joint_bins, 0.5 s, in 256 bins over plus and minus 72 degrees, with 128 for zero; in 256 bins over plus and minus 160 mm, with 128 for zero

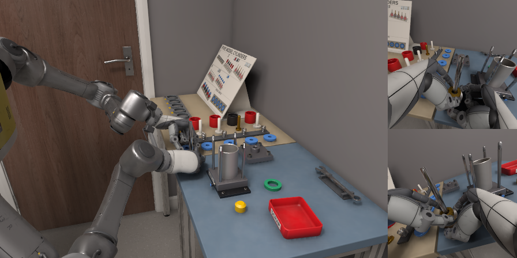R joints 31 25 -59 110 -10 -59 124, 618 51 16, 31 75 -59, 93 -38 0, 27, tips 13 19 134, 16 77 135, 7 48 68, -11 47 60. L joints 42 43 -64 123 8 -75 125, 619 59 48, 27 -56 -78, -90 -44 0, 18, tips 14 -25 134, 16 -69 135, 7 -49 67, -11 -46 60. Torso joints 651. Base. Camera 444 -741 500, 21 89 -42, 97 -24 -2

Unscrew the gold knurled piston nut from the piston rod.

128 128 128 128 128 128 128 29 128 128 128 128 128 128 128 128 128 128 128 128 128 127 128 128 128 127 129 9 128 135 129 127 120 131 128 128 128 128 128 128 128 128 128 128
